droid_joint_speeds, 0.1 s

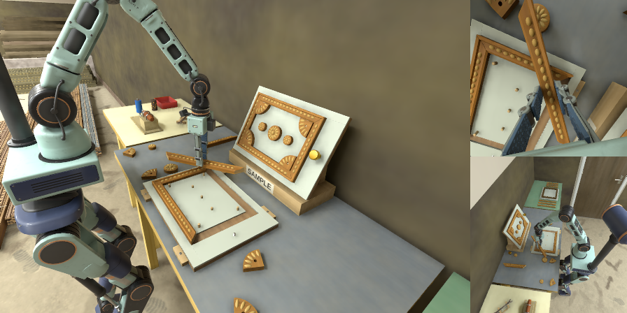R joints -1 29 -17 118 14 35 26, 440 -90 75, -1 1 -100, 78 63 0, 28. Torso joints 387. Base. Camera 69 -837 558, 50 71 -49, 83 -56 4

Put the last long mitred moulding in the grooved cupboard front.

[0.37, 0.35, -0.26, -0.54, 0.34, 0.28, 0.47, 0.87, 0.000, 0.000, 0.000, 0.00]
